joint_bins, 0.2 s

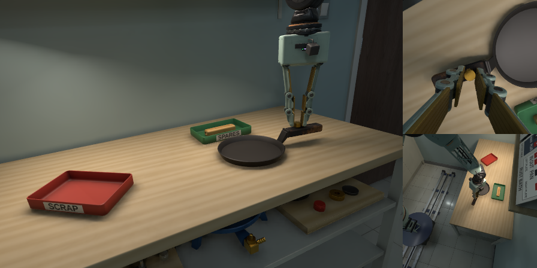R joints -28 53 94 0 32 61, 772 389 889, 0 0 -100, 56 83 0, 22. Torso joints 222. Camera 241 927 1115, 87 -35 -34, -40 -91 -8

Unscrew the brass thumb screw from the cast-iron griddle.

128 128 128 128 128 65 18 128
